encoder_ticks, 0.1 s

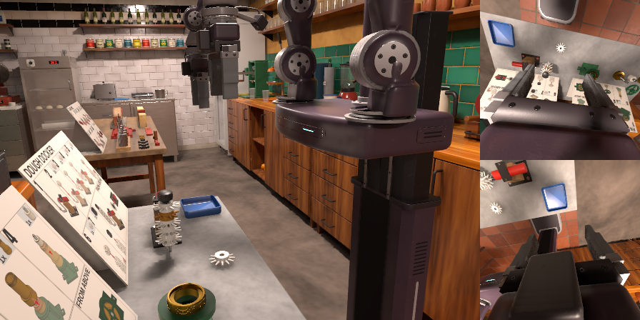R joints 12 -1 16 124 0 42 -12, 331 -249 326, 0 0 -100, 0 -100 0, 94. L joints -22 0 12 115 0 54 22, 343 71 376, 0 0 -100, 0 100 0, 94. Torso joints 822. Base. Camera 518 760 420, -28 -93 -26, -96 29 -3
2189,2034,2228,3454,2048,2524,1907,94,1793,2048,2182,3352,2049,2657,2303,94,822,0,0,2048

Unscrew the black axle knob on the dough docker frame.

2188,2036,2228,3453,2048,2524,1908,94,1793,2050,2183,3351,2049,2655,2302,94,822,0,0,2048
